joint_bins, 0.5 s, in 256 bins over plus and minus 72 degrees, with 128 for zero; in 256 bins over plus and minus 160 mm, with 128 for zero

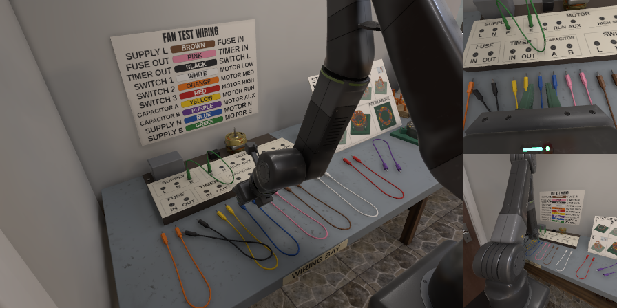R joints -18 45 119 -153 26 -11, 521 163 876, 65 0 -76, 0 -100 0, 24. Torso joints 480. Base. Camera 30 431 1335, 78 -38 -49, -48 -88 -9

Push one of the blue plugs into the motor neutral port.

131 139 120 121 130 132 55 128 128 128 128
